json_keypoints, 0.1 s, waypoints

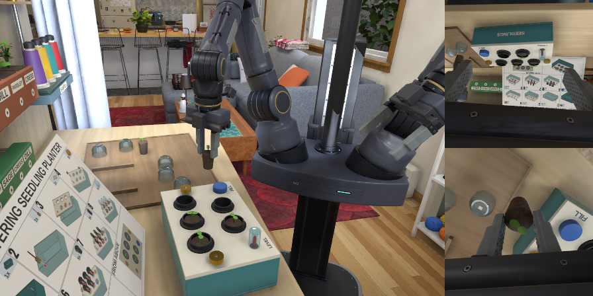R 330 -306 1008, -1 -1 -100, 28 96 -1, 33. L 386 87 1123, 28 -62 -73, 91 40 0, 110. Base. Camera 1045 -21 1364, -86 -29 -41, -33 94 2
{"right": {"points": [331.0, -304.9, 1128.3, 322.6, -331.6, 1008.7, 337.6, -280.6, 1008.0]}, "left": {"points": [352.9, 161.3, 1211.2, 445.5, 113.3, 1123.2, 326.6, 60.7, 1122.9]}, "base": [0.0, 0.0, 0.000]}

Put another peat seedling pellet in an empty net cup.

{"right": {"points": [431.2, -244.0, 1149.1, 426.7, -269.7, 1029.1, 433.8, -218.1, 1029.1]}, "left": {"points": [353.0, 161.1, 1211.6, 445.4, 113.0, 1123.5, 326.5, 60.5, 1123.3]}, "base": [0.1, 0.1, 0.000]}
